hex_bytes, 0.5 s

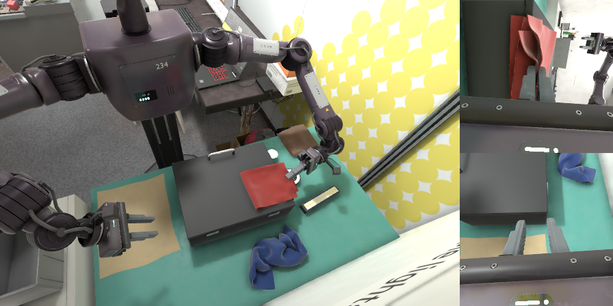R -173 597 179, 65 71 26, 37 0 -93, 30. L 257 707 403, -80 27 -54, -26 -96 -10, 3. Base. Camera 848, 5 82 58, 100 -6 0

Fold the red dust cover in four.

800800800800800800B948038227DE7AA7FC7E1D1F800800800
